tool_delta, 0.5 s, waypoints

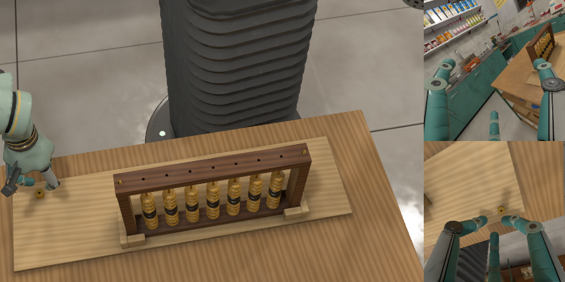R -343 1111 607, 1 100 1, -74 0 67, 30, tips 0 -23 147, 20 12 146, -20 11 147. L 508 872 779, -49 7 -87, -87 4 49, 142, tips 0 82 147, 71 -41 147, -71 -41 147. Camera 2013, 0 85 53, 100 0 0

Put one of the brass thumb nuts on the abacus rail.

R513511528500500494499t500500500i500500500m500500500 L500500500
